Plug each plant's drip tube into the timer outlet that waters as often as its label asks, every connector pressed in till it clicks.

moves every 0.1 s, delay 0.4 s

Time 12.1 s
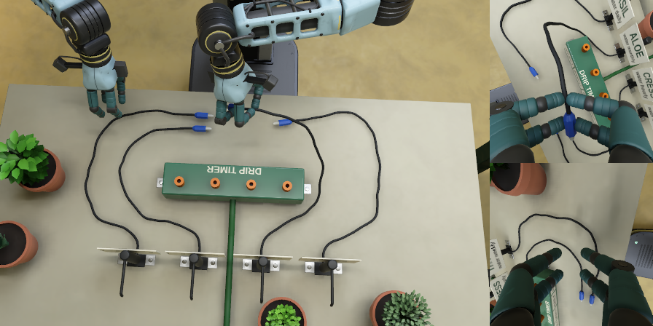C574 R429737351498594466504534594026t519479631i519521631m481521631r481480631e380698427 L501719337525588460451476416000t519502607i519485607m481486608r481511606e562668377

L475487481477523485500
L475491481477523485500
L475495480477523485500
L475498480478523485500
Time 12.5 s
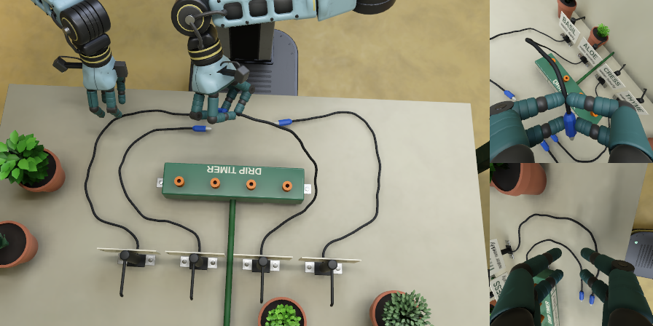C574 R429737351498594466504534594026t519479631i519521631m481521631r481480631e380698427 L492711330525570433428468439000t519502607i519485607m481486608r481511606e554663378

L475502479478523485500
L475507479478523485500e484501503
L475513479477523485500e483507502
L476520479478523485500e484516500
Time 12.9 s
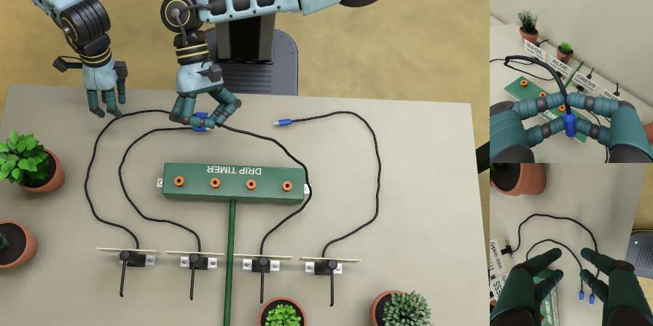C574 R429737351498594466504534594026t519479631i519521631m481521631r481480631e380698427 L482708321514543411408472472000t519502607i519485607m481486608r481511606e548661380

L476529479478523485500e488534496
L477539480480521487500e492548495
Re500501500 L480552483485517490500e494565496
L485557487490512493500e495568500
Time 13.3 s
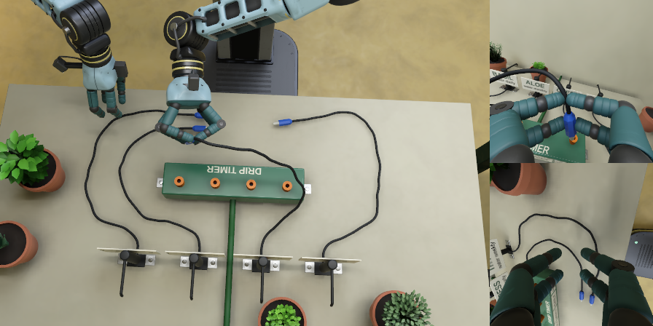C574 R429737351498594466504534594026t519479631i519521631m481521631r481480631e380698427 L474710314498521402401484499000t519502607i519485607m481486608r481511606e542663380

L491552493e498561504
L497539498e499545505
L501522500e502526504
Lt500488488i500522480
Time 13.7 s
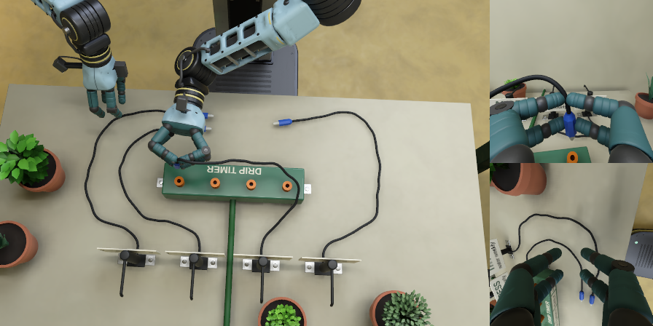C574 R429737351498594466504535594026t519479631i519521631m481521631r481480631e381698427 L466724308480503402402499520000t519502607i519485607m481486608r481511606e539680379

Lt500490491i500519485m500520483r500483486
L502501501t500492494i500515489m500516488r500486490
Lt500494496i500511493m500512492r500490494
hold
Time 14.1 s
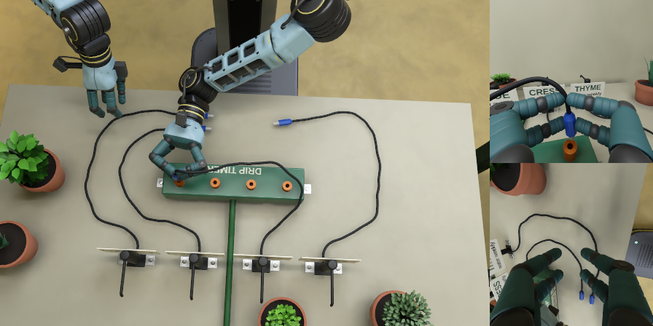C574 R429737351498594466504535594026t519479631i519521631m481521631r481480631e380698427 L465734307477502403403501523000t519502607i519485607m481486608r481511606e539692380

L501500502499500499500
L500502502498500497500
L500503502498501495500e498508501
L500504502498501494500
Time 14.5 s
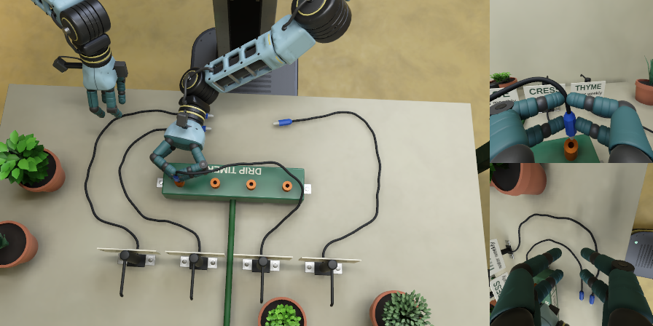C574 R429737351498594466504534594026t519479631i519521631m481521631r481480631e381698427 L465734307477502403403501523001t519502607i519485608m481486609r481512607e539692380

L500504502498500495500
L501505502
L501504501
L501504501
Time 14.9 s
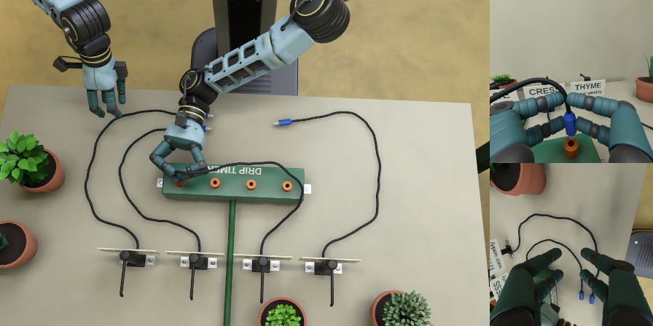C574 R429737351498594466504534594026t519479631i519521631m481521631r481480631e381698427 L464736307476501403403505524001t519502607i519485608m481486609r481512607e539693381

L501503501
L501504501
L501504501
L501504501
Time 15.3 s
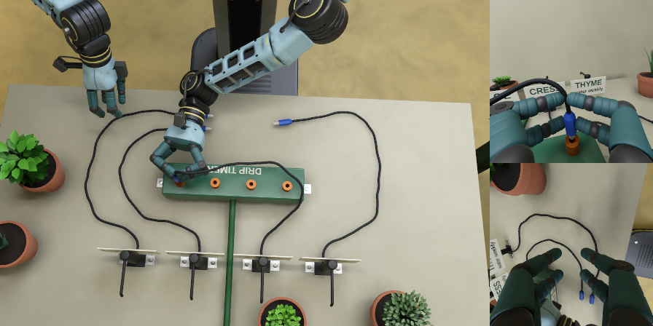C574 R429737351498594466504534594026t519479631i519521631m481521631r481480631e381698427 L464737307477501403403508523001t519502607i519485608m481486609r481512607e538695381

L501504502
L501504501t500493494i500514490m500515489r500486490
L501505501t500491493i500517488m500517486r500484488
L501505501t500490491i500519485m500519483r500482485
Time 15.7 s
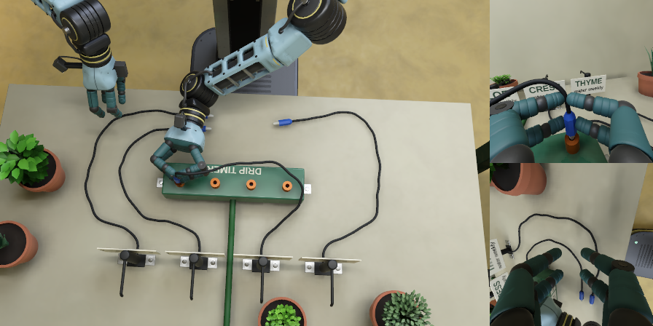C574 R429737351498594466504535594026t519479631i519521631m481521631r481480631e381698427 L464739307477500403403508523001t519502607i519485608m481486609r481512607e538696382

L501505501t500488489i500520482m500521480r500481482e500508502
L501506501t500487487i500522479m500523478r500479480e501510503
L501507501i500523478m500524477r500479479e501512503
L501499501e499497500
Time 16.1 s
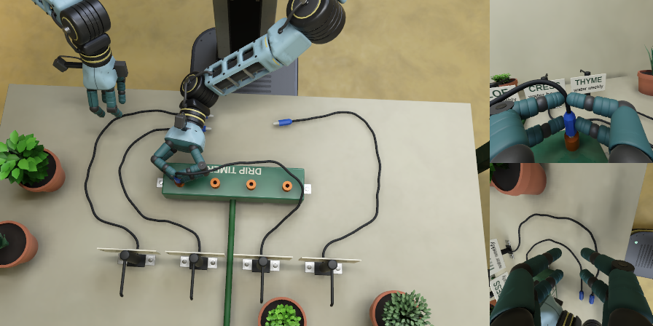C574 R429737351498594466504534594026t519479631i519521631m481521631r481480631e381698427 L464740307477501403403508523000t519502607i519485608m481486609r481511607e537697382

L501498500
hold
hold
hold
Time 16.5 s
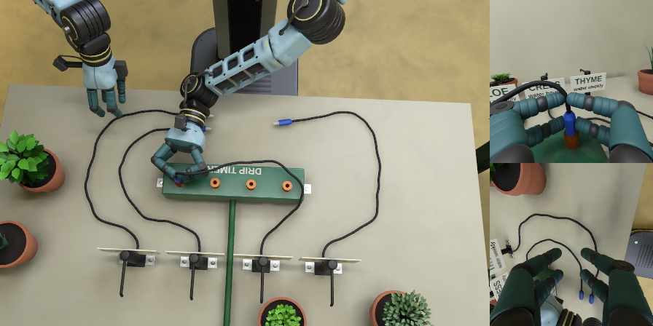C574 R429737351498594465504535594026t519479631i519521631m481521631r481480631e381698427 L464740307477501403403508523000t519502607i519486608m481486608r481511607e538699382

hold
Lt500489489i500521481m500522480r500480482
L501498501t500499495i500513490m500513489r500489491e503504501
Lt500511501i500501499m500501498r500502500e504506501
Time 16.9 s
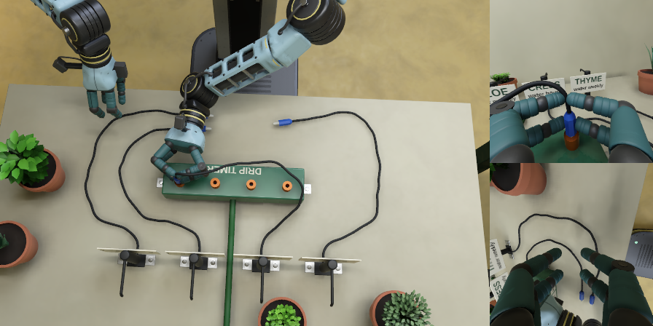C574 R429737351498594466504534594026t519479631i519521631m481521631r481480631e381698427 L464740307477501403403508523000t519502607i519486608m481486608r481511607e537697382

L502498500t500516502i500496501m500496500r500507501
Lt500516503i500494502m500495501r500507502
Lt500510502i500494502r500506502
Lt500503500i500497501r500503501
Lt500495500i500504500m500505500r500496500
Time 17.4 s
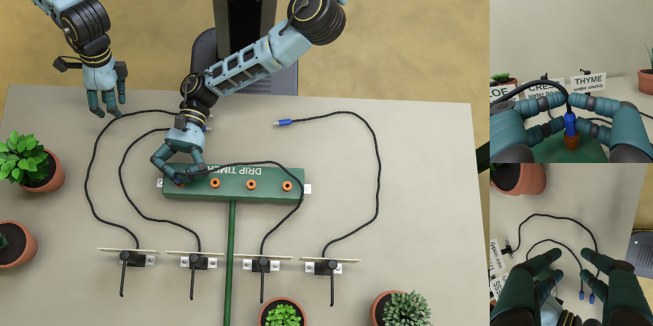C574 R429737351498594466504534594026t519479631i519521631m481521631r481480631e381698427 L464740307477501403403508523004t519507606i519487607m481485608r481513607e538698382

Lt500495500m500505500r500495500
Lt500495500i500505500m500505500r500495500
L501499501t500495500i500505500m500505500r500495500
Lt500495500i500505500m500500499r500501500
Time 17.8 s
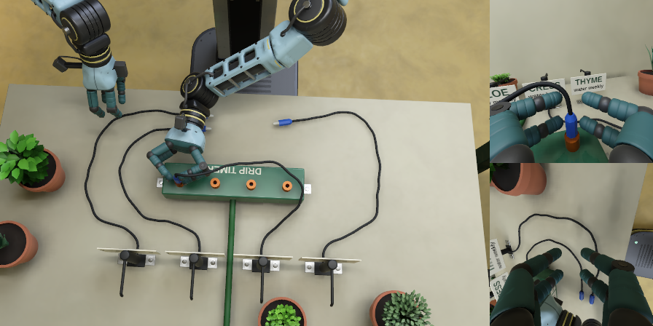C574 R429737351498594466504534594026t519479631i519521631m481521631r481480631e381698427 L464740307477501403403508523021t519519609i519482609m481482609r481518609e539698382

Lt500495500i500505500m500500499r500501499
Lt500495500i500505500r500501499
Lt500495500i500505500
Lt500495500i500506499
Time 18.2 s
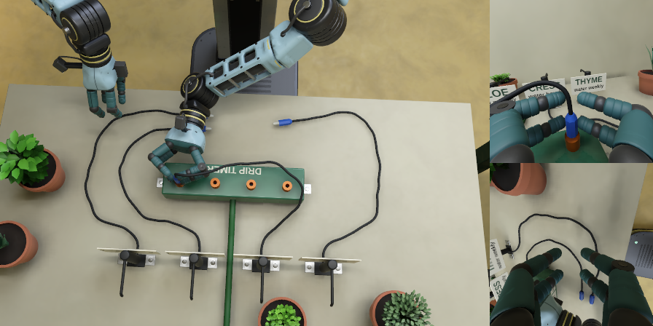C574 R429737351498594466504534594026t519479631i519521631m481521631r481480631e381698427 L464740307477501403403508523008t519512609i519487609m481486610r481515610e539698382

Lt500497497i500506495m500505497r500495497
Lt500490491i500516486m500515489r500484489
Lt500485484i500523475m500522479r500477479
Lt500483483i500525472m500523477r500476477
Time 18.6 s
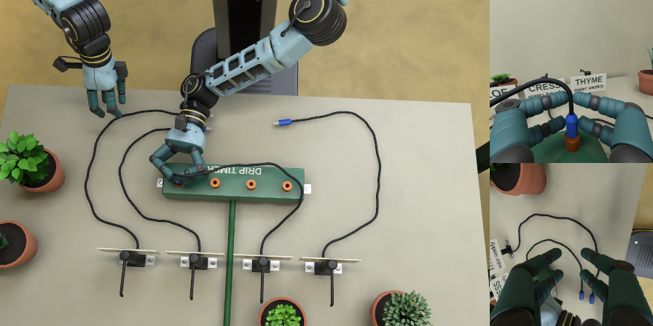C574 R429737351498594466504534594026t519479631i519521631m481521631r481480631e381698427 L464740307477501403403508523003t519509610i519489611m481485609r481516609e539698382

hold
Lt500484485i500524475
Lm500522478
hold
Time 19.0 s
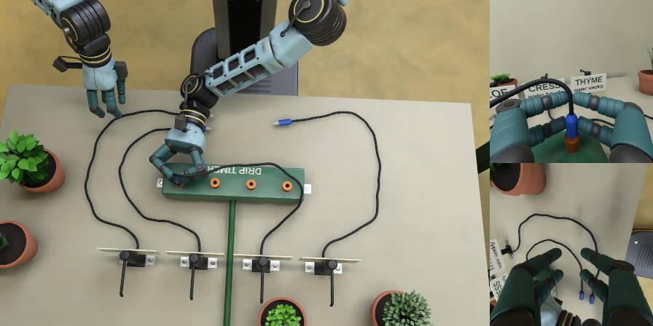C574 R429737351498594466504534594026t519479631i519521631m481521631r481480631e381698427 L464740307477501403403508523001t519508609i519491609m481488608r481513608e539699382

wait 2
L502499502501501502500
L503499502501501503500
L503499502501500505500
L503501501501500504500
L502503502
L502505502
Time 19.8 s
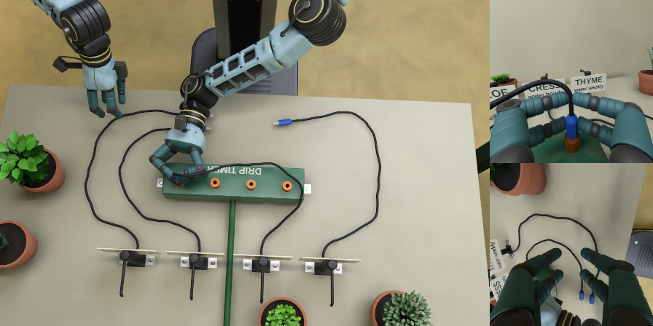C574 R429737351498594466504534594026t519479631i519521631m481521631r481480631e381698427 L464740307476501403403507524001t518508608i519491609m481489608r481513608e539698382

L501508502
L501510502
L501512501
L501513501
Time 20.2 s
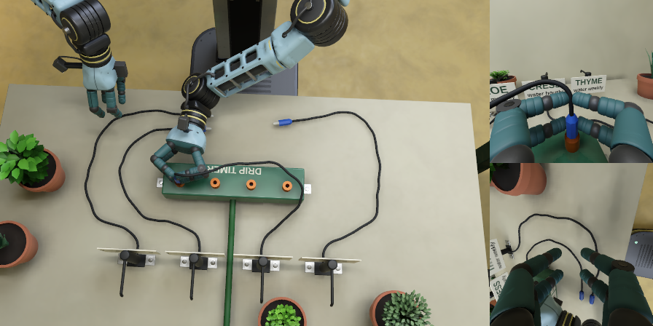C574 R429737351498594466504535594026t519479631i519521631m481521631r481480631e381698427 L465740307476500403403503524001t518508608i519491609m481489608r481513608e539699382

L501513502
L501515502
L501517502r500478477
L501501498500500500500
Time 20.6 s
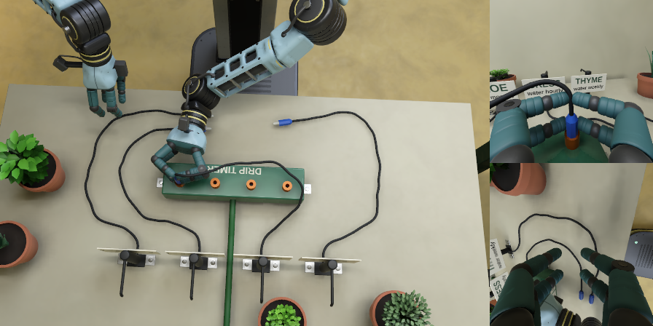C574 R429737351498594466504535594026t519479631i519521631m481521631r481480631e381698427 L465741306476500403403503524001t518508608i519491609m481489608r481513608e538700383

hold
hold
L501502500r500478478
hold
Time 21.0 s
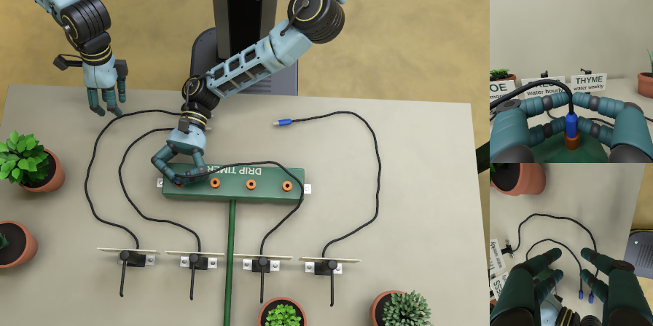C574 R429737352498594465504535594026t519479631i519521631m481521631r481480631e381698427 L465741306477500403403503523001t518508608i519491609m481488608r481513608e538701383

L501502500
hold
L501501500t500487489i500520480m500519483r500481483
L501499500t500498495i500508491m500508493r500491493
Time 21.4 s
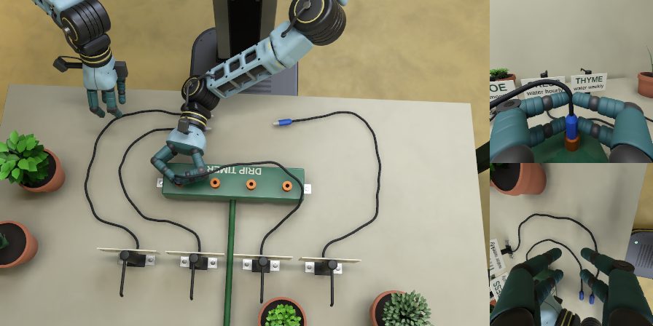C574 R429737351498594466504535594026t519479631i519521631m481521631r481480631e381698427 L465741306477501403403503523001t518508608i519491609m481489607r481513608e539700383

L501498500t500509500i500494499m500495500r500503500
Lt500512501i500490500m500492501r500507501
Lt500512502i500488501m500492502r500507501
Lt500506501i500490501m500493502r500506501
Li500496501m500497501r500502501
Li500500501m500500501
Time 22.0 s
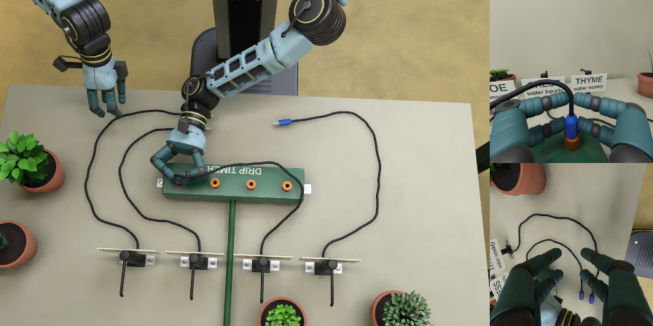C574 R429737351498594466504534594026t519479631i519521631m481521631r481480631e381698427 L465741306476501403403503524006t518512607i519489607m481486607r481515608e539700383

Lt500499500m500501500
Lt500501500i500499500m500499500r500501500
L503497509501499501500i500499500m500499500
L506493519502499502500
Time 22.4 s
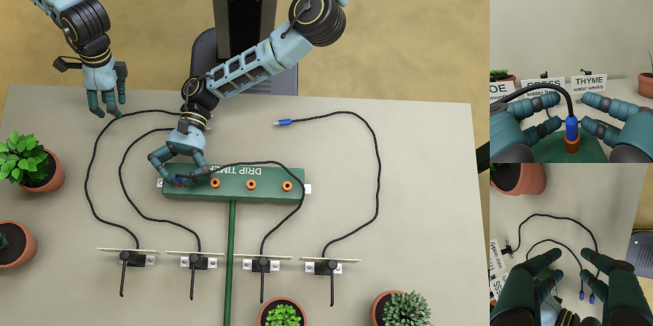C574 R429737351498594466504534594026t519479631i519521631m481521631r481480631e380698427 L465741306477500403403503523025t518520609i519479609m481479609r481520609e539700382

L509487527506494507500
L511483529511489513500
L512482526516484518500
L514482522518481520500
